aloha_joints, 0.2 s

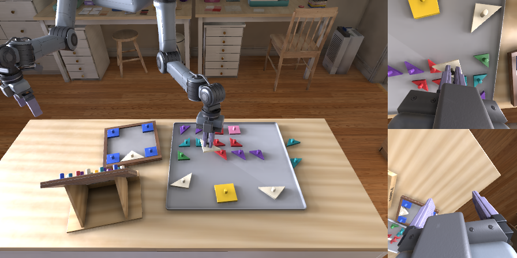R joints 35 -10 -20 74 10 -110 22, 580 -50 209, 0 0 -100, -16 -99 0, 94. L joints 8 0 53 97 14 -94 -56, 339 580 82, 18 4 -98, 19 -98 0, 12. Torso joints 644. Camera 952 837 788, -64 -34 -69, -45 89 -1
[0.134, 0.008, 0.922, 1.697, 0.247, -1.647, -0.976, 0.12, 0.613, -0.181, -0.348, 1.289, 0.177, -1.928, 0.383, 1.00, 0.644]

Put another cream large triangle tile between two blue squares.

[0.082, -0.066, 0.849, 1.790, 0.202, -1.674, -1.006, 0.00, 0.612, -0.180, -0.348, 1.291, 0.177, -1.928, 0.383, 1.00, 0.644]
